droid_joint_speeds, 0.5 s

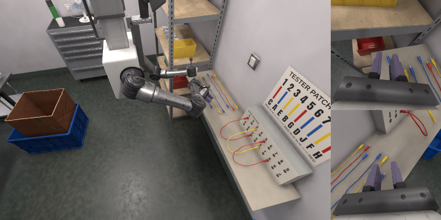R joints 64 16 -98 87 12 -109 -60, 577 -123 117, 62 -63 -47, -71 -70 0, 26. L joints 25 9 -28 88 -45 -104 -101, 563 281 118, 31 83 -46, 94 -35 0, 21. Torso joints 454. Base. Camera 86 -865 1004, 11 63 -77, 98 -21 -3

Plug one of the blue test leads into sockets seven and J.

[-0.17, -0.49, 0.15, -1.09, 0.08, 0.11, 0.16, 0.73, 0.39, -0.26, 0.31, -1.13, -0.13, 0.08, 0.62, 0.78, 0.000, 0.000, 0.000, 0.000]
